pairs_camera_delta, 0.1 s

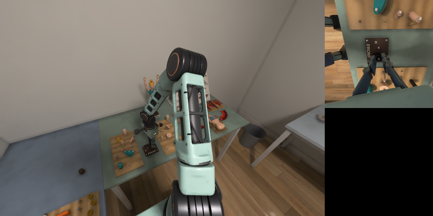R -72 241 819, 1 76 65, -63 -50 59, 20. Base. Camera 765, 0 -76 -64

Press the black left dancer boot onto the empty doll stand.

position x=+0 y=-2 z=-2 grip=+10
